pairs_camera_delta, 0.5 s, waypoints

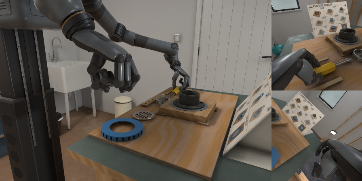R -47 6 405, 1 96 27, 96 6 -26, 9, tips 17 29 107, 25 64 109, 6 44 75, -13 40 67. L 242 -14 1065, -29 95 -11, -85 -21 48, 23, tips 17 -26 124, 25 -64 124, 6 -66 125, -14 -43 56. Base. Camera 319, 0 -96 -27

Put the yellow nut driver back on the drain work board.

R: position x=+0 y=+0 z=+0 grip=+1 thumb thumb_x=+0 thumb_y=+0 thumb_z=+0 index index_x=+0 index_y=+0 index_z=+0 middle middle_x=+0 middle_y=+0 middle_z=+0 ring ring_x=+0 ring_y=+0 ring_z=+0 | L: position x=+0 y=+5 z=+2 rotation rx=+0.2 ry=-0.1 rz=+0.4 grip=-15 thumb thumb_x=+0 thumb_y=-3 thumb_z=-1 index index_x=+0 index_y=+1 index_z=+0 middle middle_x=+0 middle_y=+2 middle_z=-1 ring ring_x=+0 ring_y=+1 ring_z=+0 | base forward=+0 left=+0 turn_left=+0.0
